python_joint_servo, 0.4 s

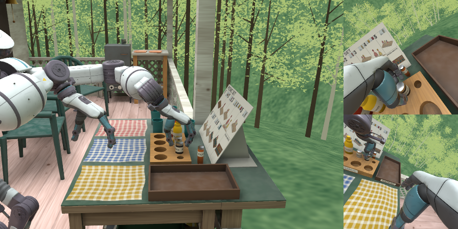R joints 123 48 -68 125 63 -96 70, 683 -119 198, 0 0 -100, 100 0 0, 119, tips 21 -14 152, 30 130 154, 6 130 155. L joints 130 38 -94 89 56 -77 74, 922 183 92, 2 2 -100, -95 -32 -3, 46, tips 21 -25 153, 34 -91 154, 9 -92 154. Torso joints 285. Base. Camera 1215 -1056 633, -24 92 -31, 97 26 1
right.servo_j([2.140, 0.836, -1.195, 2.176, 1.101, -1.681, 1.225])
right.gripper.move(0.119)
right.move_thumb(0.021, -0.014, 0.152)
right.move_index(0.030, 0.130, 0.154)
right.move_middle(0.006, 0.130, 0.155)
left.servo_j([2.268, 0.670, -1.634, 1.558, 0.980, -1.348, 1.289])
left.gripper.move(0.046)
left.move_thumb(0.021, -0.025, 0.153)
left.move_index(0.034, -0.091, 0.154)
left.move_middle(0.009, -0.092, 0.154)
torso.move(0.285)
base.move(0.000, 0.000, 0.000)

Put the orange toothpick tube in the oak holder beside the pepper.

right.servo_j([2.140, 0.836, -1.195, 2.175, 1.100, -1.680, 1.224])
left.servo_j([2.314, 0.653, -1.622, 1.522, 1.026, -1.372, 1.246])
left.move_thumb(0.021, -0.024, 0.153)
left.move_index(0.034, -0.092, 0.154)
left.move_middle(0.009, -0.091, 0.154)
